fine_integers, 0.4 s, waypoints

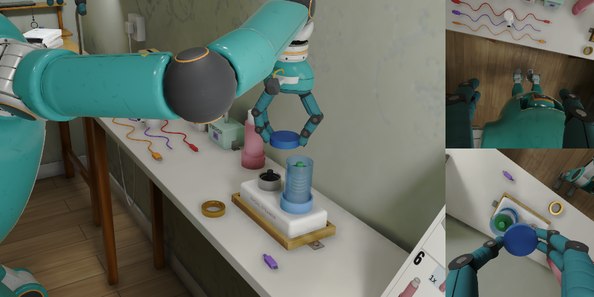R 475 -421 184, 1 0 -100, -46 89 -1, 48, tips 0 -32 145, 12 32 146, -12 33 146. L 289 91 368, 1 0 -100, 0 -100 0, 126, tips 0 75 145, 12 -74 147, -12 -74 147. Camera -170 -1062 572, 56 72 -42, 79 -61 1
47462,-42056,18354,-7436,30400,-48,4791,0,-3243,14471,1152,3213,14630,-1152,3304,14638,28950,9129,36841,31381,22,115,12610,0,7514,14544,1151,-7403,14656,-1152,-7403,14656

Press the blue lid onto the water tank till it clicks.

47651,-45898,17230,-7437,30403,-126,3300,0,-12,13294,1151,628,13928,-1152,708,13940,28967,9130,36814,31388,22,116,12610,0,7514,14544,1151,-7403,14656,-1152,-7403,14656
